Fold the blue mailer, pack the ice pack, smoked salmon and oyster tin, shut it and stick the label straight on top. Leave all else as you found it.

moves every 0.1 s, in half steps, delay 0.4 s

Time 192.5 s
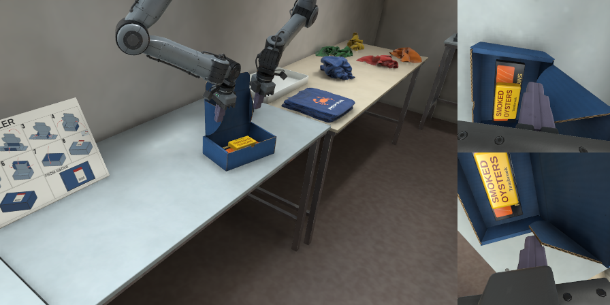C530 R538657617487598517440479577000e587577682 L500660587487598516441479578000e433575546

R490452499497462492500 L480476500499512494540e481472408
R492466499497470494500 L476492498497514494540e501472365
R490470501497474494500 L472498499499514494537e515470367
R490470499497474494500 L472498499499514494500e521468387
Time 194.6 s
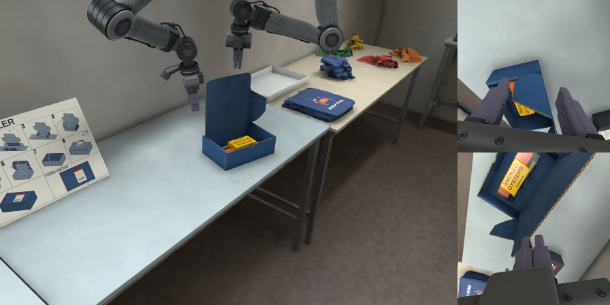C530 R516620622500600500401500513006e603589632 L477647585512599509478494597066e427556517

hold
R504522498
R506542497
R511534491
R514520483
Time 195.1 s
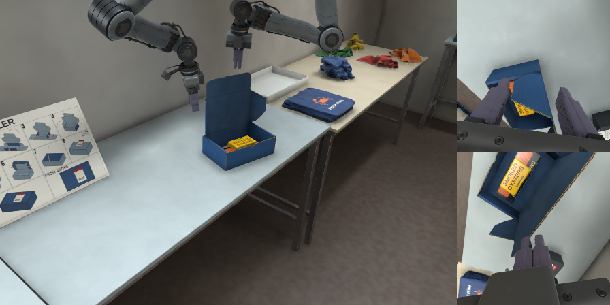C530 R516620622500600500401500513006e603589632 L477647586512599509478494597066e427556517

R521510472
R528512464
R530514461500500500500
R528516462
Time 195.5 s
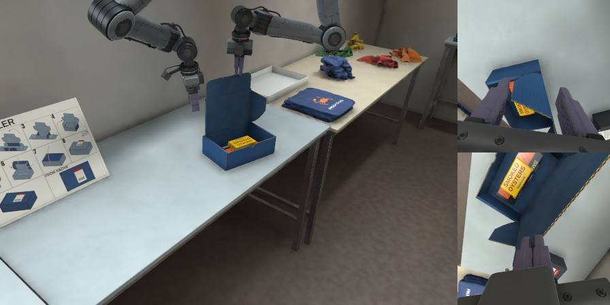C530 R518626621500600500401500513006e606588634 L477647586512599509478494597066e427556517

R523520468
R518522476
R509528489
R500536502
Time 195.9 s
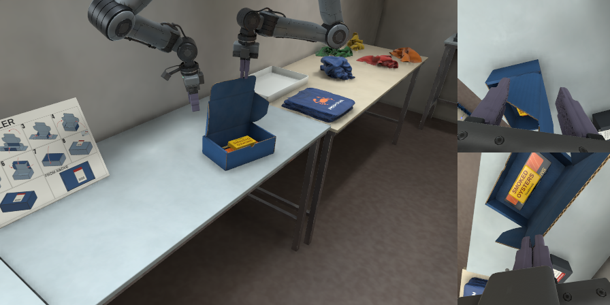C530 R524627613500600500401500514006e609587638 L477647586512599509478494597066e427556517

R498548502
R504552496
R509554489
R511560487
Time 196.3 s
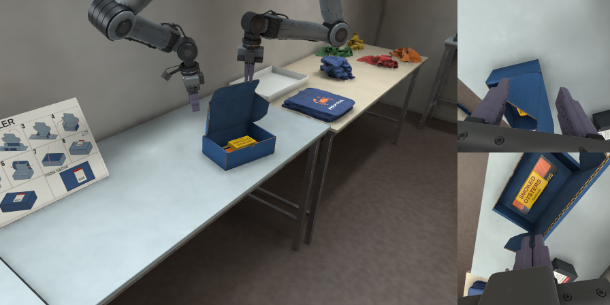C530 R527630609500600500401500514006e611586641 L477647586512599509478494597066e427556517

R507564495
R497562506
R488556519
R486544521
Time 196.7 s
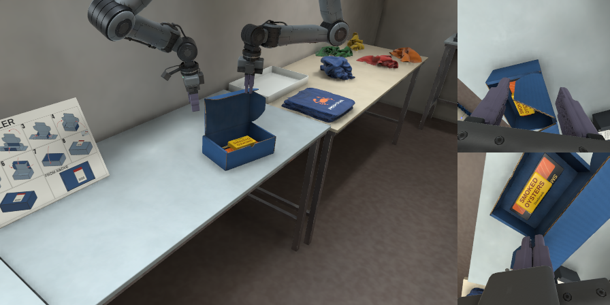C530 R528641607500600500401500513006e611586644 L477647586512599509478494597066e427556517

R507514493
R534488461
R560476460 L500500500
R576474483 L500500502
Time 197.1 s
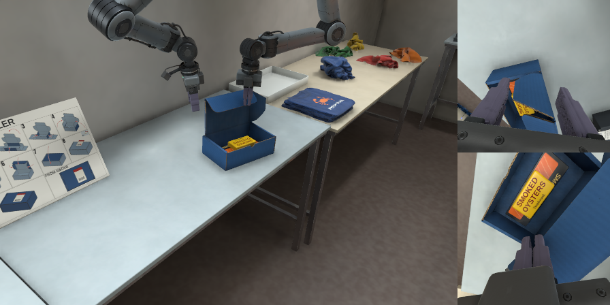C530 R527653608500600500401500513006e608586647 L477647586512599509478494597066e427556517

R580480526
R573488557 L500500502
R572492569
R572492571500500500540
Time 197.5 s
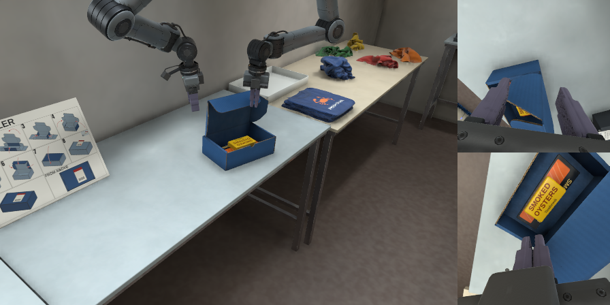C530 R536651602500600500401500513006e609585653 L477647586512599509478494597066e427556517

R569492575500502500540 L500500500500502500500
R563494576498506502540 L500500502
R544496570498512504540
R522498568495516506540e541458496
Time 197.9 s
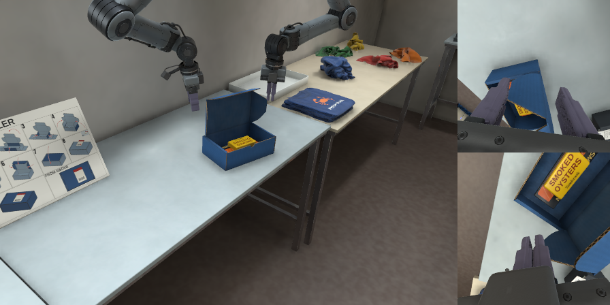C530 R551648613500600500401500513006e622574665 L477647586512599509478494597066e427556517

R512500565493518505540e526466506
R485500557493524507539e501494506
R434500538491528509500e467546489
R408500513491528509500e446572475 L498500500
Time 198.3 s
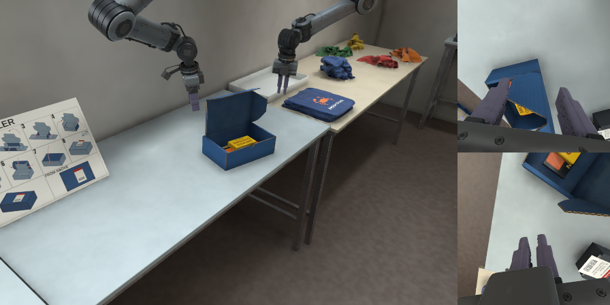C530 R564647631498600498402498520020e639558669 L477647586512599509479494597066e427556517

R417500490491524505500
R447500483494516503500
L500500500
R498500500
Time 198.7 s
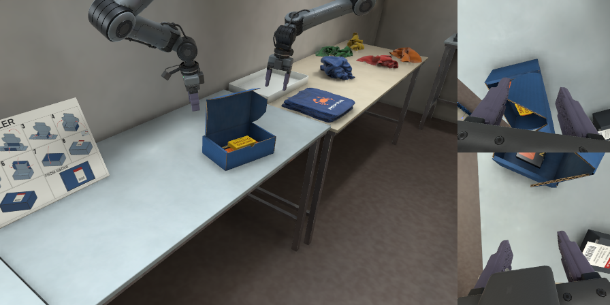C530 R556646641490599493408494538066e639559669 L477647586512599509479494597066e427557517

hold
hold
hold
R499534494 L506534501
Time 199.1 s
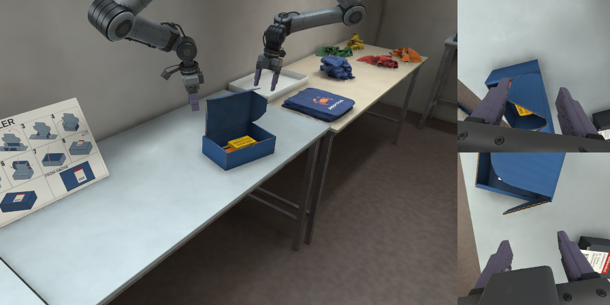C530 R547646639488599490412494547066e631569664 L477647586512599509479494598066e427557518

R493564485 L516564504
R477552468 L539552514
R456526458 L553524529
R450508455 L555508533
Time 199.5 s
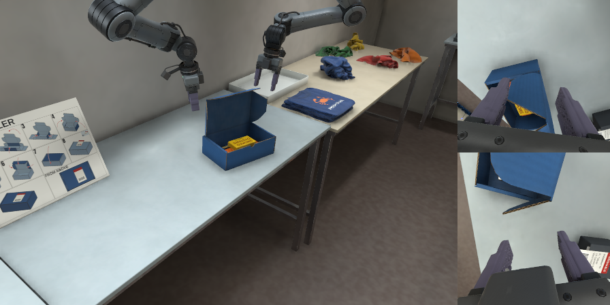C530 R546647639487599490412493547066e631569664 L477648587512599509479494597066e427557518

R460504458 L552504527
R484514460 L544514504
R507530465 L534530481
R521540470 L525540472
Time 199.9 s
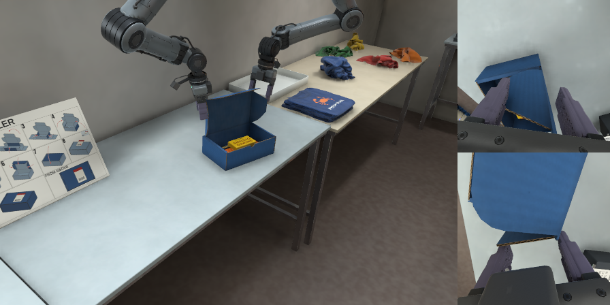C530 R540657632488599490412494547066e627574659 L486657591512599509479494598066e434565520

R522544476 L519544474
R518550480 L514550475
R518554482 L512554475
R523548488 L504550474
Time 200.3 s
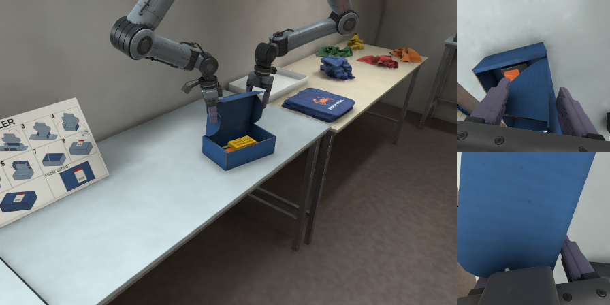C530 R538661623488599490412494547066e623577658 L495662590512599509479494598066e439570523

R526542496 L496544474
R518526502 L494526481
R508510503 L497510490
hold
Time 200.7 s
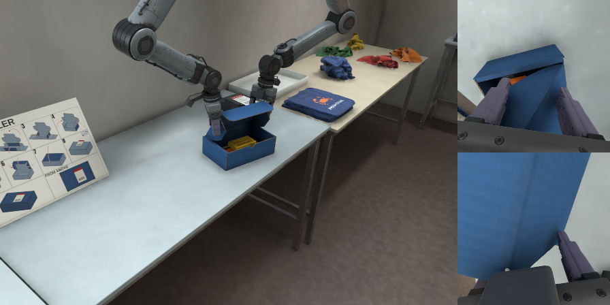C530 R542672619487599490412493547066e621577660 L498672585512599509479493597066e440571522

hold
hold
hold
R511478487502510496514
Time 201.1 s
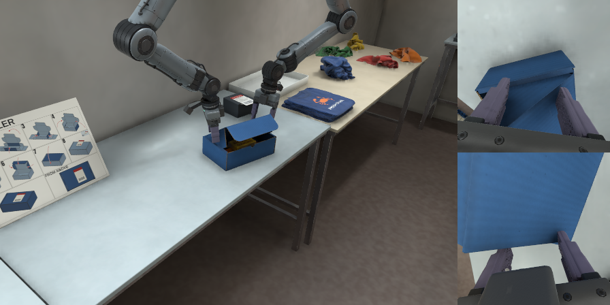C530 R545677619487599490412493547066e621577661 L497677583512599510479493597066e441571522

R524458476503522492500
R533458469503528490500
R535466467505532488500
R536470463507534489500
R532472461505534488500
R505478452505528490500
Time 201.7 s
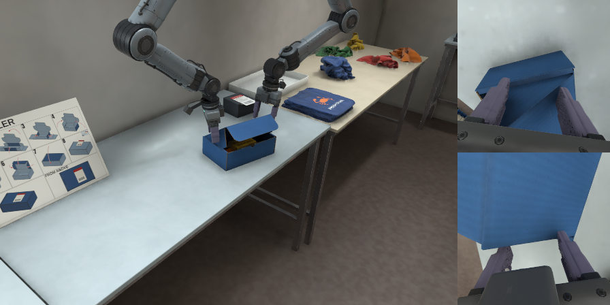C530 R548672617489599492416495554066e624576660 L497677583512599510479493597067e441571522

R472484439505522492500
R440492436502512496500
R427498441 L496500504498500498500
R444500456 L475498532499494490500
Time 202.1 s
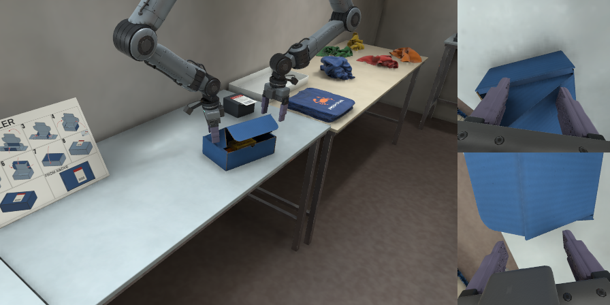C530 R555665609497600498432499573080e624576659 L497677583512599510478493597066e441571522

R466502477 L452494564500484482500
R477502488 L452494584498480476500
R475502484 L464500583496480474500
R480502482 L490512579497480472500
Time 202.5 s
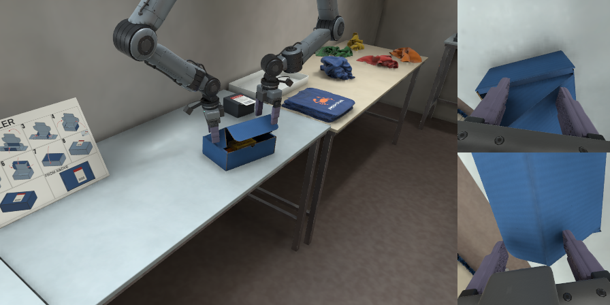C530 R545663595500600500440500580080e607586653 L496677583513599509479494597066e441571522

R481502484 L515524576495480471500
R485506489 L527530571495480471500
R485510491 L530532567495480471500
R488512495 L543536556494484477500
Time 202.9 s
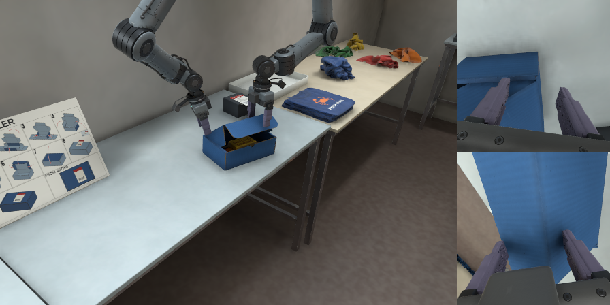C530 R538663591500600500440500580080e601588649 L487677598528595511465499594066e439574529

R492514499 L552538545497490486500
R498512502 L548532521
R496512504 L536520499500498498500
R491518513 L519510492
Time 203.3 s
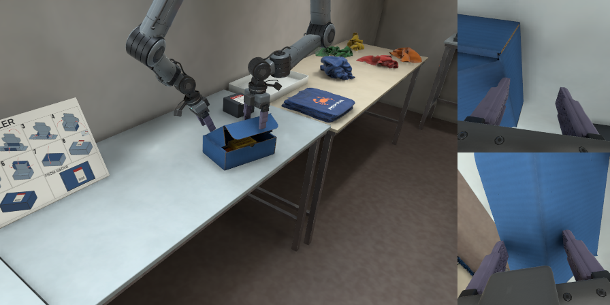C530 R535664588500600500440500580080e599590646 L492683614547587514452512587066e445582543

R484522523
R481524528
R481526528
R484524523
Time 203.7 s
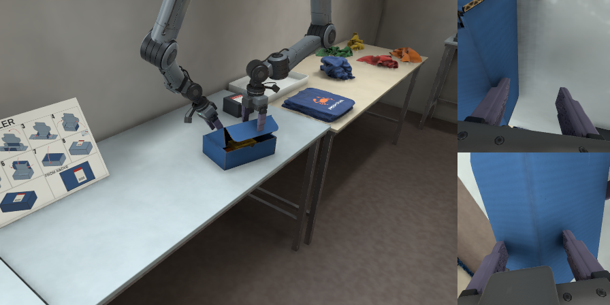C530 R533667589500600500440500580080e599590643 L501689621552584515449517584066e452586551

R489522515
R500522500
R509524489502500500514 L500500496
R513524485500500500500 L482492500500502502500
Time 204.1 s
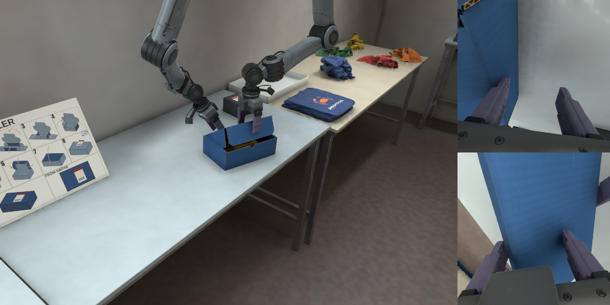C530 R529672594500600500440500580081e601590639 L502690620552584515449517584066e453586551

R513522485 L462478500500504504500
R513522485 L442460492503506510500
R513522485 L436448480503510514500
R511520489 L435444470502512516500
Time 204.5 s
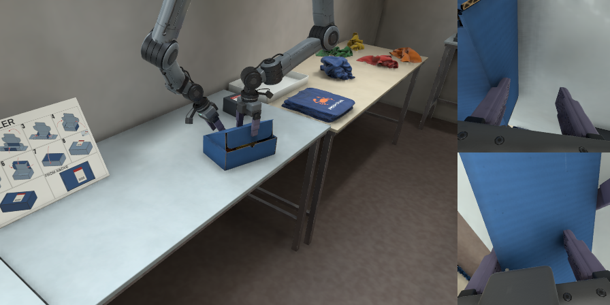C530 R529675594499600501440499580083e600590638 L502690620552584515449516584066e453586551

R509516489 L432442475504510516500
R509516489 L438444472502510516500
R509514489 L442448476503510514500
R507512493 L455460484503508512500
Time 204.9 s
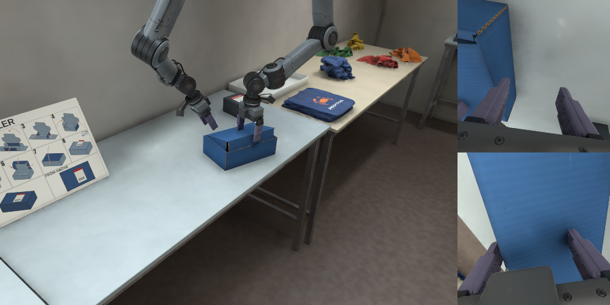C530 R530679592498600502440498580094e600590637 L491682618547587513452512587066e445582546

R505510494 L469474487501506508500
R504506496 L487488493
L494496497
L500500498500500500500
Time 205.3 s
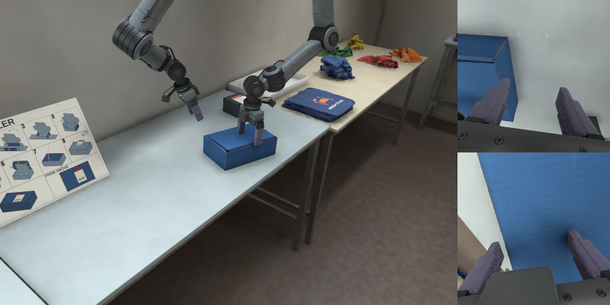C530 R531682591499600501440499580094e600590635 L477669613536592513458504591066e435574537

hold
R504498496
R504474496
R502444496
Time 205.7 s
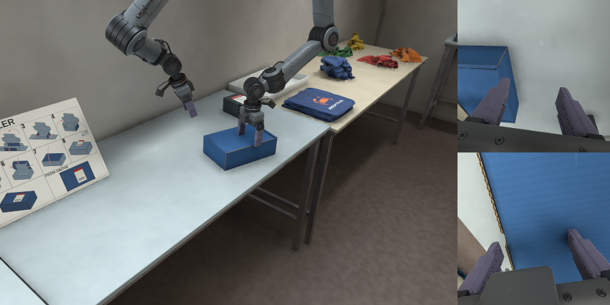C530 R531683591499600501440499580094e600590634 L472665611533594512460502592066e432571535

R498422500
R498410502
R498404500
R500404500
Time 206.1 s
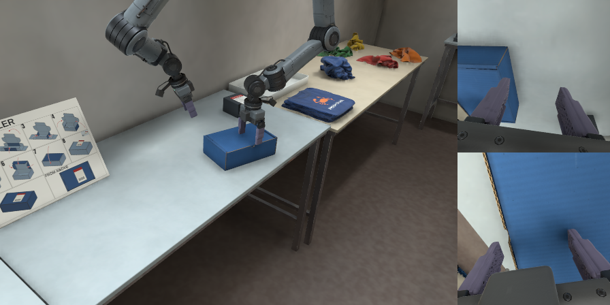C530 R532679590500600500440500580094e600590635 L472665611533594512460502592066e432571535

R502418498
R502440500
R500468500
R500490500
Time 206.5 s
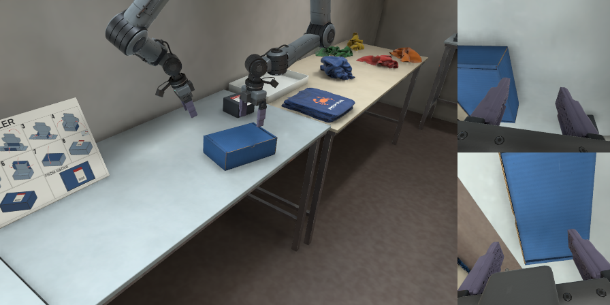C530 R532659590499600500440500580094e599590646 L472665611533594513460502592066e432571535

hold
R500500498
hold
B500496503
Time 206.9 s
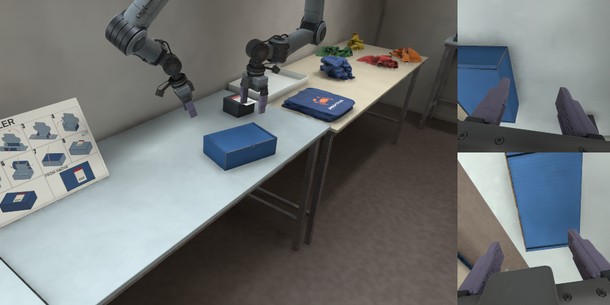C530 R532648591500600500440500580094e592589655 L472665611533594513460502592066e432571535

B499488509
B498480516
B497472522
B497465528
B496458533
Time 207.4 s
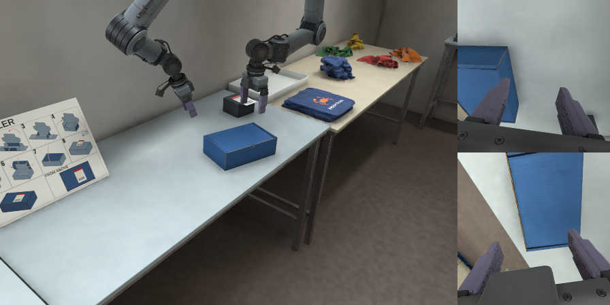C530 R532648590500600500440500580094e592589655 L472665611533594513460502592066e433571535

R502500502 B496451538
B496446542
B496441546
L500500502 B496438549
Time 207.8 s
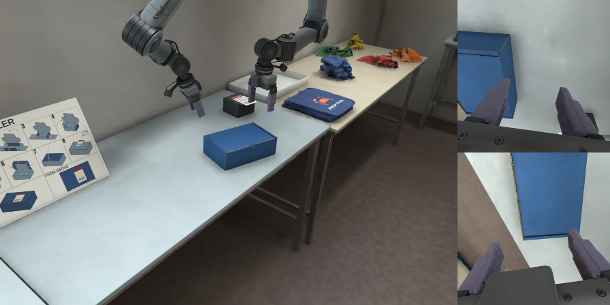C530 R542648597500600500435500576094e597589665 L481665613532594515454502589066e446571535

B496435551
B496433553
B496431554
B496431554
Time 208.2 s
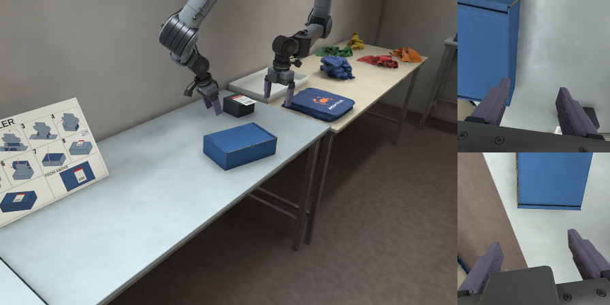C530 R560648611500600500425500566094e606589686 L498665619530594519443502582066e473571537

B495432554
B496435552
B496437549
B496441546
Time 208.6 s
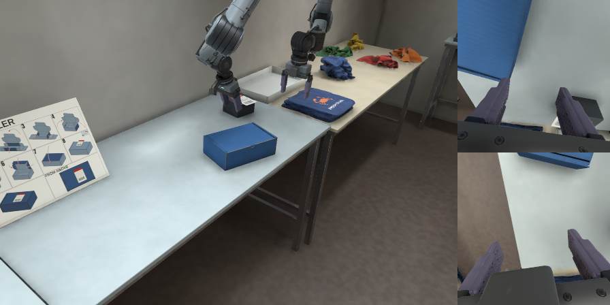C530 R580648632500600500415500553094e613589714 L517665630527594523430502572066e506571545

B496446543
B496452539
B497458534
B497464528
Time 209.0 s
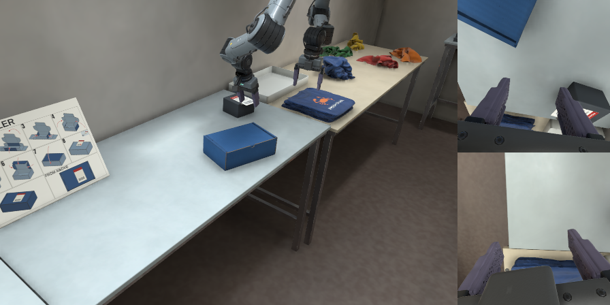C530 R596648656500600500408500539094e616589742 L535665644522594527420502560066e538571559

B497471522
B498479516
B499487510
L498500498
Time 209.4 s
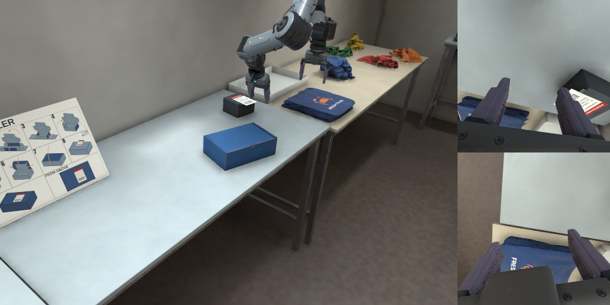C530 R606648676500600500404500527094e615589763 L546665656519594530413502549066e559571571

hold
hold
hold
hold
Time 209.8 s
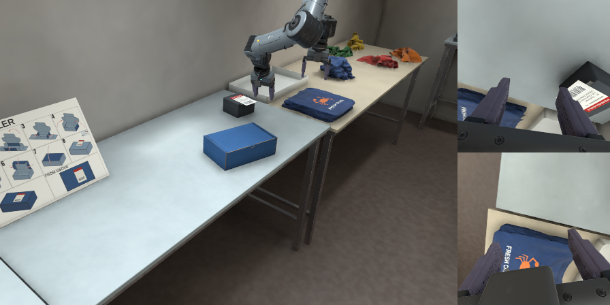C530 R609648685500600500403500522094e614589773 L551665662517594531411502545066e569571578

hold
L490510523510506523504
L479520548520512544500
L481524554521514552500
